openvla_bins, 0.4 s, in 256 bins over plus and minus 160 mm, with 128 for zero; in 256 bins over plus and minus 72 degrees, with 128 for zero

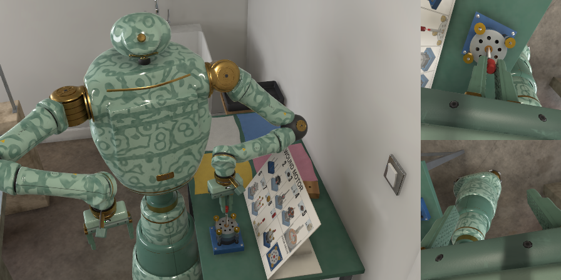R -279 283 1274, 3 77 64, -94 23 -24, 98. L 55 233 1532, 5 84 54, -94 22 -26, 13. Base. Camera 1335, -2 -77 -63

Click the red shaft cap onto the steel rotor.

128 128 128 128 128 128 226 129 131 131 128 128 128 18 128 128 128
